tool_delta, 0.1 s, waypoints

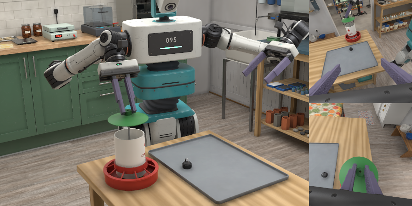R -98 461 1315, 22 77 -60, -94 0 -35, 25. L 377 442 1611, -72 60 -34, -39 4 92, 128. Base. Camera 708, -1 32 95, 100 3 0

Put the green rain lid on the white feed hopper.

R483500521500500500495 L500500500 B500500500
